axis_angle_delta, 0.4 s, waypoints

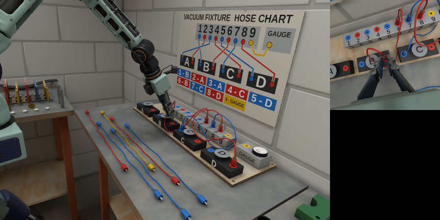R 625 -104 942, 46 -10 -89, -20 -98 0, 14. Base. Camera -4 -705 1287, 66 66 -36, 72 -69 6

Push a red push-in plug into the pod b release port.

position: 0.0 0.1 -0.6; rotation: -0.13 -0.99 0.01 5.0; gripper: 0.0
base: 0.0 0.0 0.0
